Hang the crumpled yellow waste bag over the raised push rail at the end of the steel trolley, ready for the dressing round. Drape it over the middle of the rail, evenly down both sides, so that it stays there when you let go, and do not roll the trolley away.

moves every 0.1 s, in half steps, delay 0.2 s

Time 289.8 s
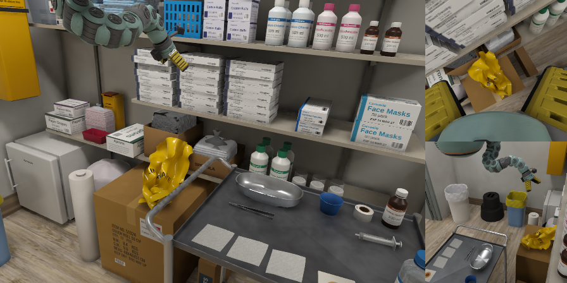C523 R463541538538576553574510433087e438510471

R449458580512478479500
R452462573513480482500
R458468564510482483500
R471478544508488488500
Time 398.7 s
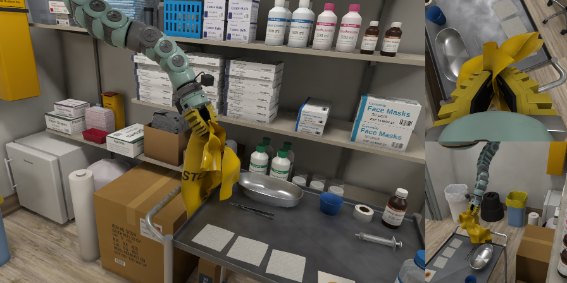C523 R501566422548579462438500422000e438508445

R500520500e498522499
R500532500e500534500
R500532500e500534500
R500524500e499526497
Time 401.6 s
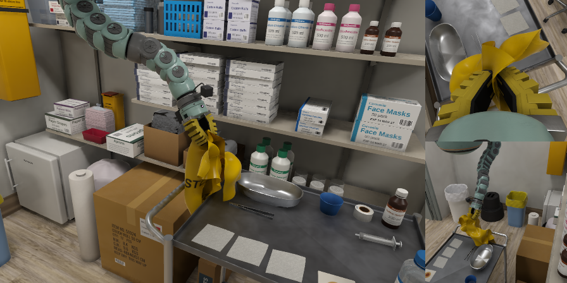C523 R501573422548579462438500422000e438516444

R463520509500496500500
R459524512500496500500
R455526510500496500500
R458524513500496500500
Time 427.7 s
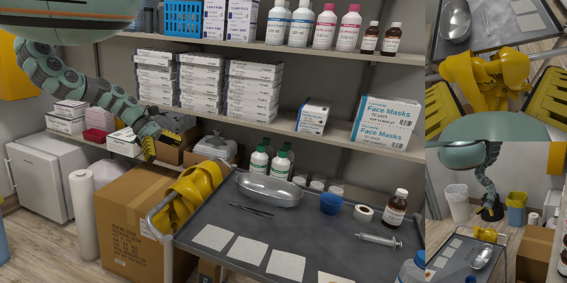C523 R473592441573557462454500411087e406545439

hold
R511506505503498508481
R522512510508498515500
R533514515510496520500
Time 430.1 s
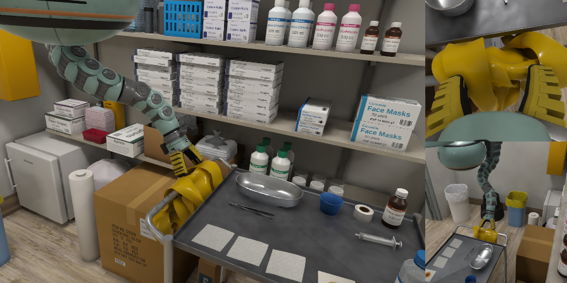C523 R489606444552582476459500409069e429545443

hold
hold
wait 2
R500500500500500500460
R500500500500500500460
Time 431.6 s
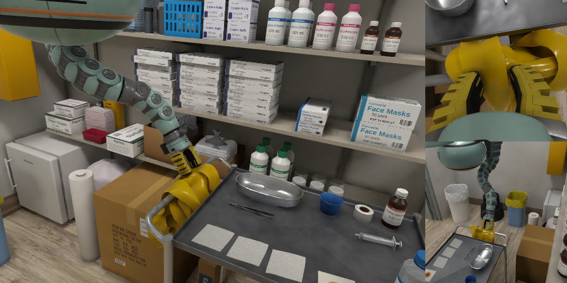C523 R489606444552582476458500409029e429545443

R500500500500500500492
hold
hold
R500500500500500500492
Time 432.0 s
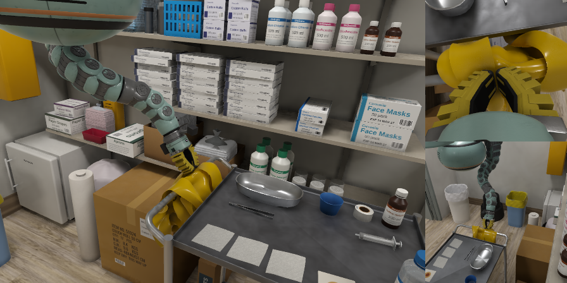C523 R489606444552582476458500409005e429545443

hold
hold
hold
hold
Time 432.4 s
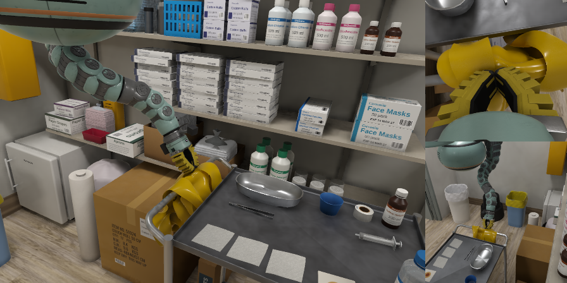C523 R489606444552582476458500409000e429545443

hold
hold
hold
hold
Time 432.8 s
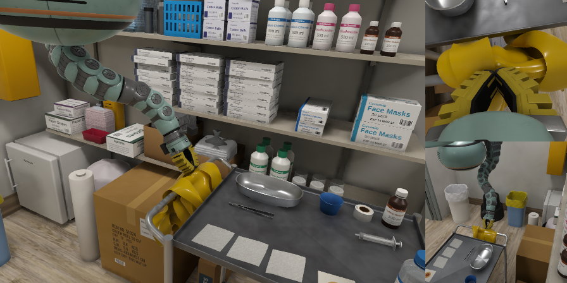C523 R489606444552582476458500409000e429545443

hold
hold
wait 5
R492494503497500496540
R483486508497500492540
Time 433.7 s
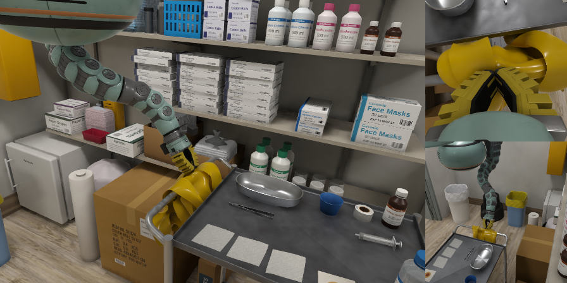C523 R489606444552582476458500409000e429545443

R473480510496500489540
R472480509493500486540
R472486513492500483540
R469496514492502483540
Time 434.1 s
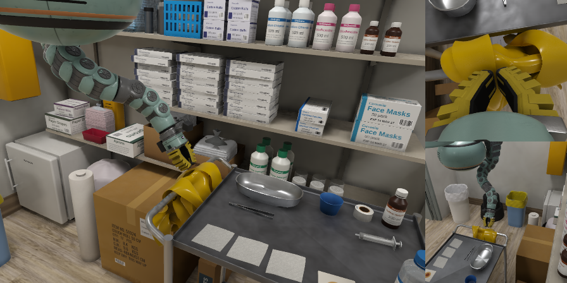C523 R485603446557578474459500409013e423544441

R469506514492502480540
R472512513491500478540
R473518511491500478540
R471520510491500478535
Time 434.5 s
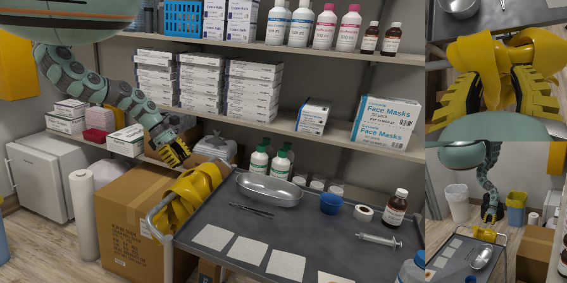C523 R479603449566568470458500409048e414550444

R474518512490500480500e459536529
R478514514492500483500e467528528
R489508510495500491500
hold
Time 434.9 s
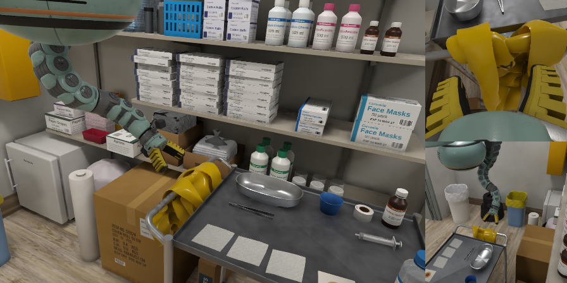C523 R473607451576556465458500409080e406557449

hold
R500500500500500500500
R498500499
hold
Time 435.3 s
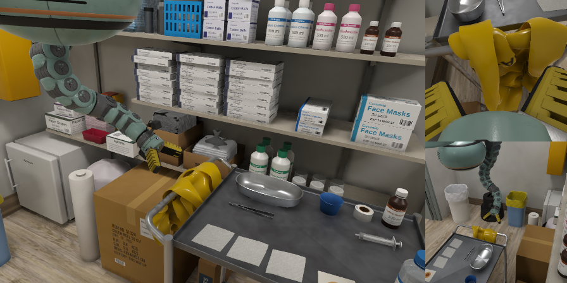C523 R472607452577553465458500409087e405557450

R501500498
R510506498
R518512495499500497500
R524516496
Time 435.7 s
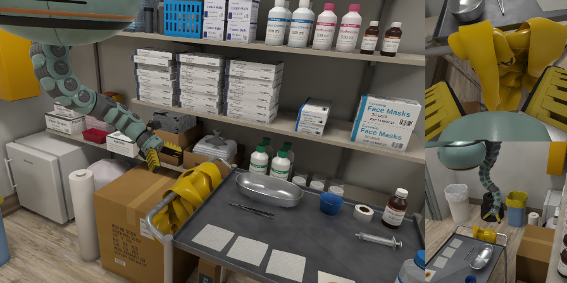C523 R473608452577553465458500409087e406557450

R527520495497498496500
R529518494
R527520490499500497500
R525518490
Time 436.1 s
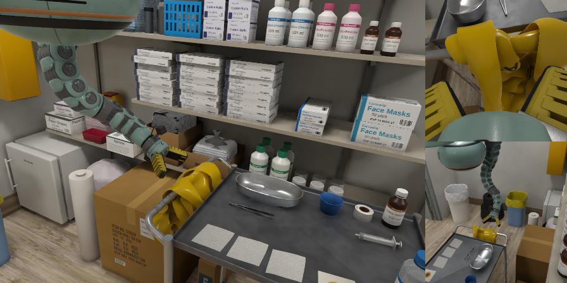C523 R478612450579550464459500409087e410560453

R525516490
R521514488
R520514490
R520512492
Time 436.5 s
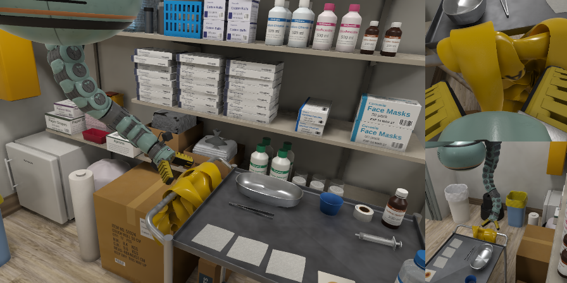C523 R484616448579550464459500409087e416561455

R519512489
R516512490
R515510492
R514510493500500500500
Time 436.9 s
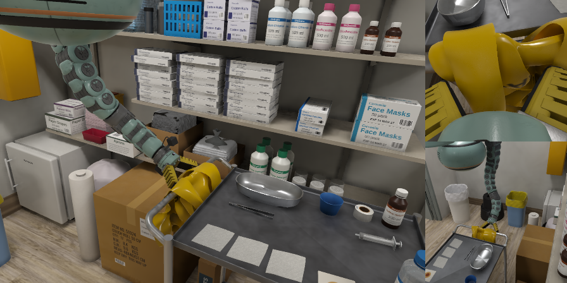C523 R488618445579550464459500409087e420561457

R511508492
R507504494
R504502497
hold
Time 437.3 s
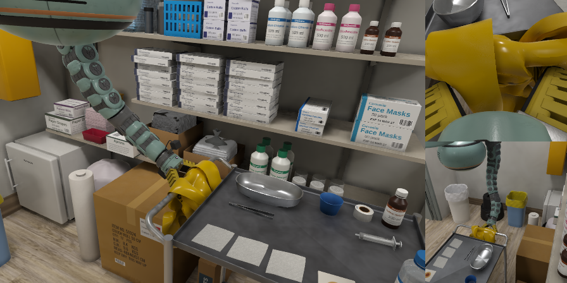C523 R490620444579550464459500409087e423561459

hold
R502500501500500500460
R500500500500500500490
R499500502500500500490
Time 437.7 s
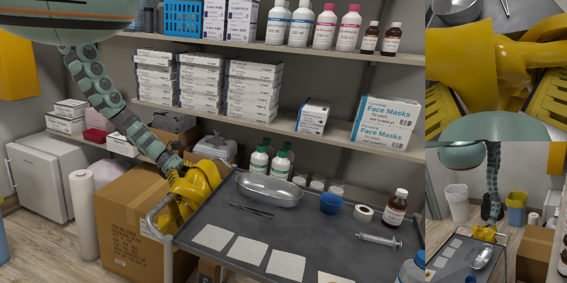C523 R490620444579550464459500409087e424561460

R500500500500500500490
R500500500500500500490
R500500500500500500490
R500500500500500500490
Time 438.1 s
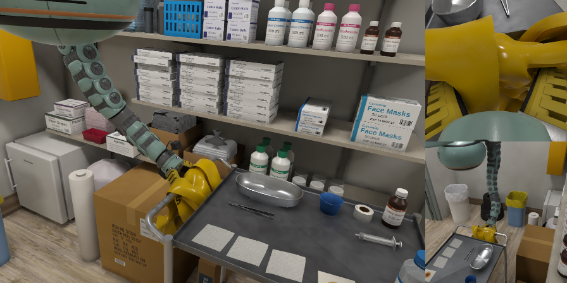C523 R490620444579550464459500409077e424561460

R502500501500500500490
R502500501500500500490
R500500500500500500490
R501500498500500500490
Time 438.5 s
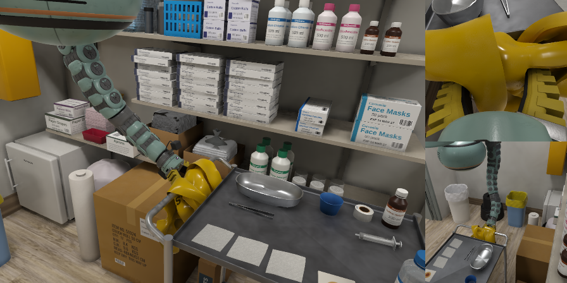C523 R490620444579550464459500409061e424561460

R501500498500500500490
R502500501500500500490
R500500500500500500490
R500500500500500500490
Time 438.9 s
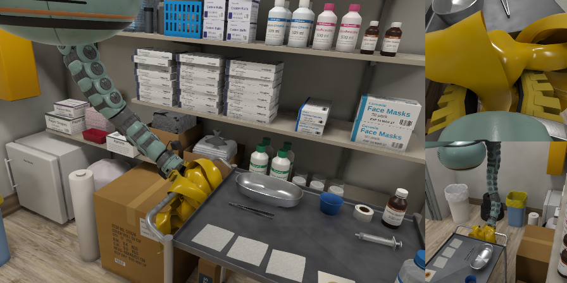C523 R490620444579550464459500409045e424561460

R501500498500500500490
R500500500500500500490
R500500500500500500490
R500500500500500500490
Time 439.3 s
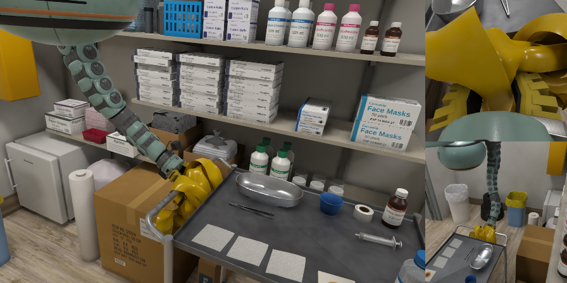C523 R490620444579550464459500409029e424561460

R502498501500500500490
R502500501500500500490
R501500498500500500492
R500500500500500500493
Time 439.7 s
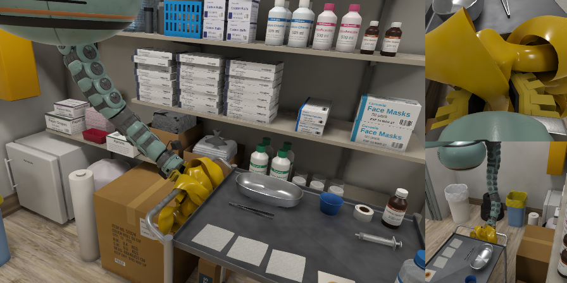C523 R490620444579550464459500409013e424561460

R498500499500500500495
R500500500
hold
hold
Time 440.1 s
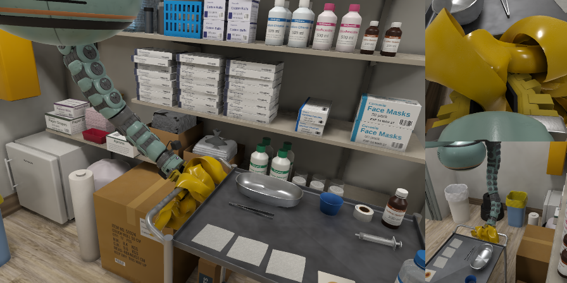C523 R490620444579550464459500409003e424561460

hold
hold
hold
hold
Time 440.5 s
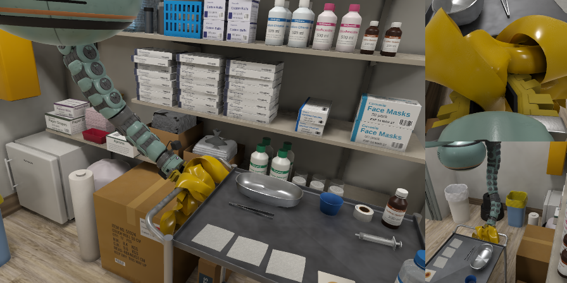C523 R490620444579550464459500409002e424561460

hold
hold
hold
hold
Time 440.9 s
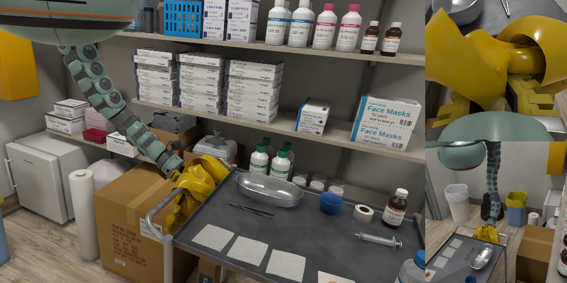C523 R490620444579550464459500409002e424561460

hold
hold
hold
hold
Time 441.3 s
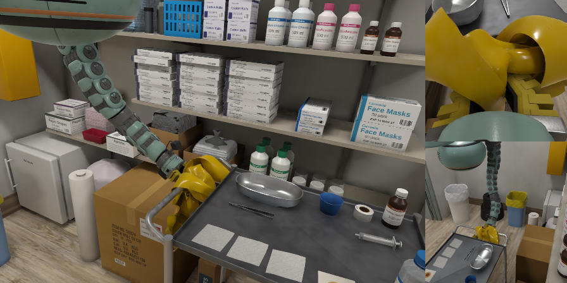C523 R490620444579550464459500409002e424561460

hold
hold
hold
hold
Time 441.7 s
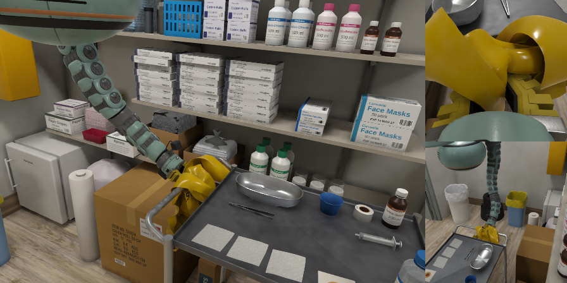C523 R490620444579550464459500409002e424561460

hold
hold
hold
hold
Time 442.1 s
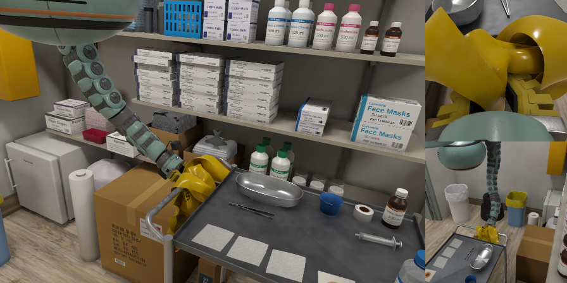C523 R490620444579550464459500409002e424561460

hold
hold
hold
hold
hold
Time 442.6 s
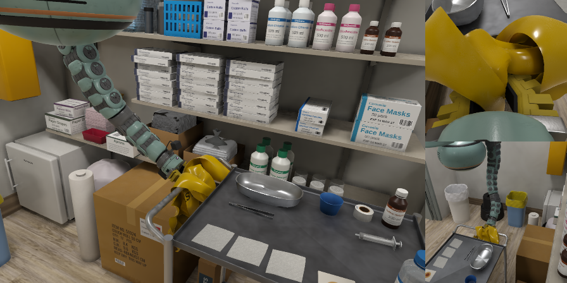C523 R490620444579550464459500409002e424561460

hold
hold
hold
hold
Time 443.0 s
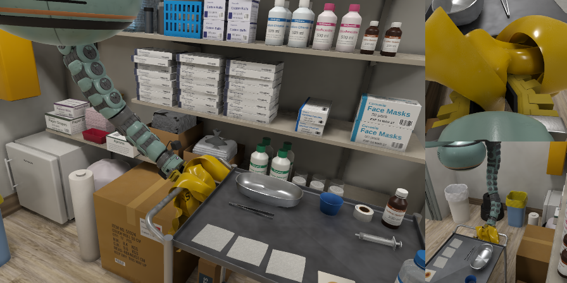C523 R490620444579550464459500409002e424561460

hold
hold
hold
hold
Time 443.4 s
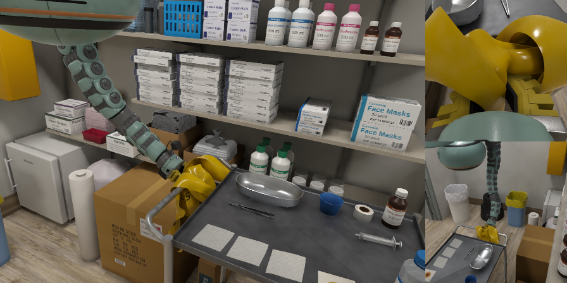C523 R490620444579550464459500409002e424561460

hold
R495496502502500501500
R489490504503502504500
R483486503502502505500
R481484502502500505500
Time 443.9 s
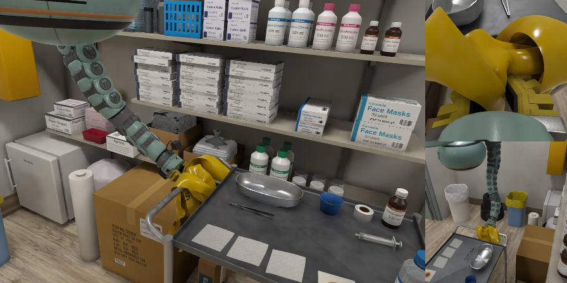C523 R489619445579550465459500409002e422561458

R484482497503500508500
R486478496506500512500e477488478
R492476494507500514500e484484477
R496476494508500517500
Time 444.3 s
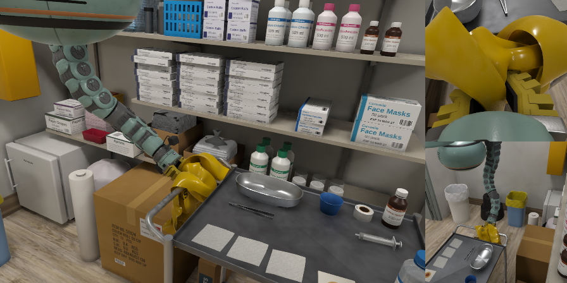C523 R486616445576556465458500409002e417559453

R501476494508498520500
R500478491508500520500
R502482490508502520500
R507484490510502520500
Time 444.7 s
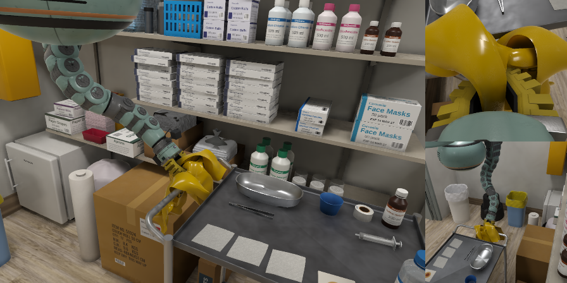C523 R485610445568567469458501409002e418553446

R510484489510502520500
R510486487510504520500
R511488485510504520500
R511490485509504522500
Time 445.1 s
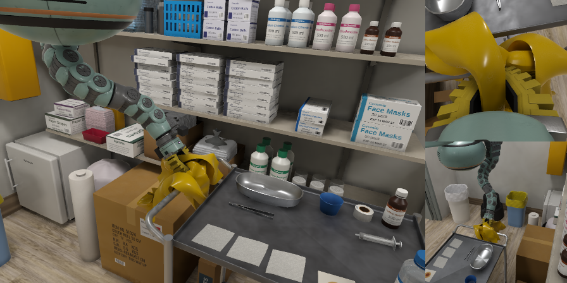C523 R486607442557577473457501410002e425546442

R511492485509504522500
R515494487510506520500
R518496486509506518500
R517500484510506516500
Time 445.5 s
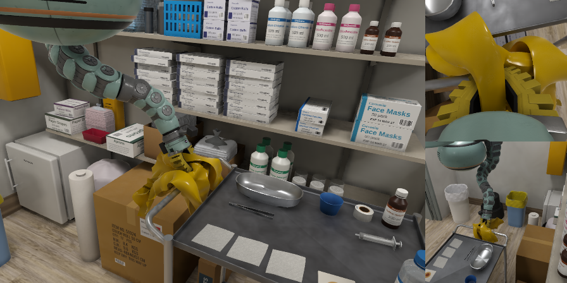C523 R489605439544587477454500411002e432541440

R518502484510506516500
R518502482509506518500
R517502488508504515500
R513502491506502512500
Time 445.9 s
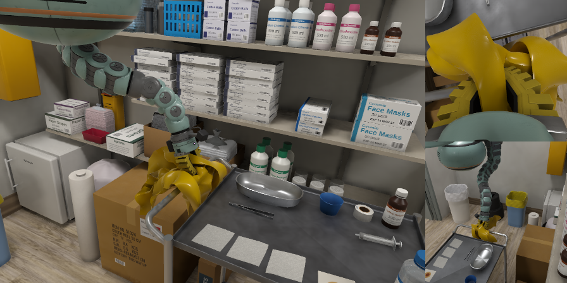C523 R493605435532593482449501414002e440539443

R507502494504502506500
hold
hold
hold
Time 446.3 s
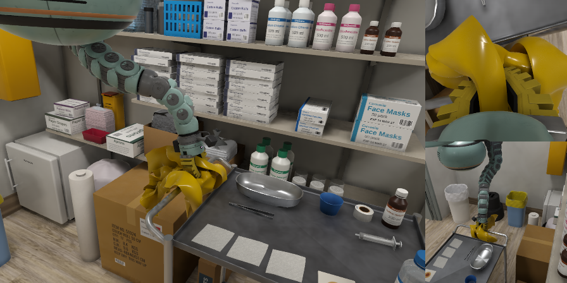C523 R495605434525596485447501415002e445539445

hold
hold
hold
hold
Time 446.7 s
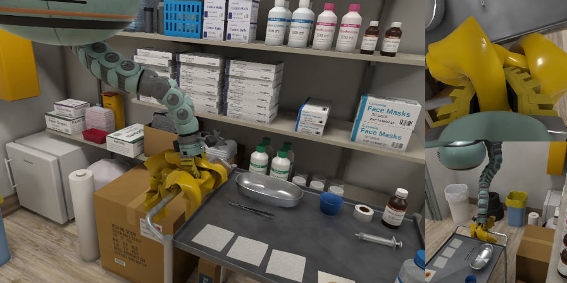C523 R495605433525596485447501415002e445539445

hold
hold
hold
hold
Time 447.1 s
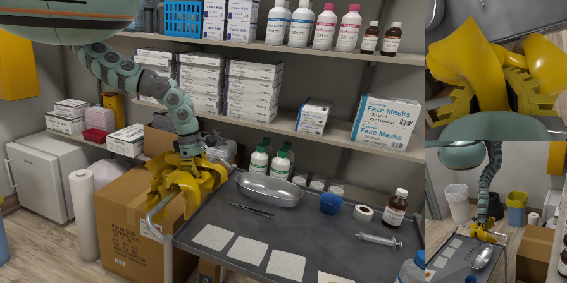C523 R495605433525596485447500415002e445539445

hold
hold
hold
hold
